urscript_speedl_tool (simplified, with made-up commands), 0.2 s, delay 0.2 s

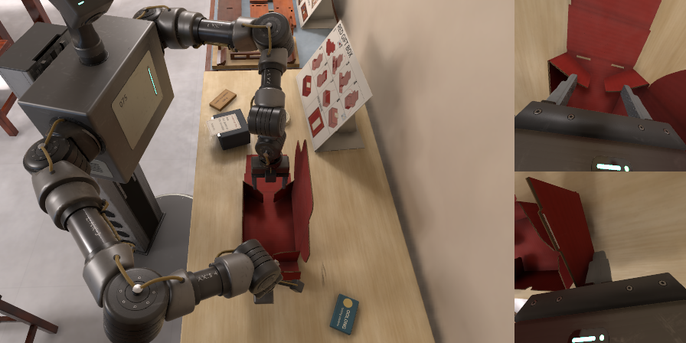R 17 964 307, 6 97 23, 2 23 -97, 0. L 35 940 613, 1 100 -1, 100 -1 3, 81. Base. Camera 1028, 0 82 58, 100 0 0

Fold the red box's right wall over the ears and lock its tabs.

right: speedl(in_tool([-0.002, -0.079, -0.043, -0.19, 0.08, -0.02]), a=5)
right: rq_move(255)
left: speedl(in_tool([0.000, 0.000, 0.000, 0.00, 0.00, 0.00]), a=5)
left: rq_move(66)
set_base([0.000, 0.000, 0.00])
